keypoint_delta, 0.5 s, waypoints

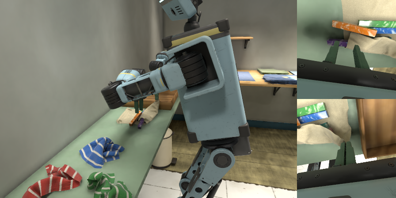R 41 446 1331, 0 100 -1, 28 1 96, 2. L -69 454 1146, -2 100 3, 49 -2 87, 36. Base. Camera 548, -1 32 95, 100 3 0

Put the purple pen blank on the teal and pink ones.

R500500500499499496501499505 L501505483515498502484501528 B500500500
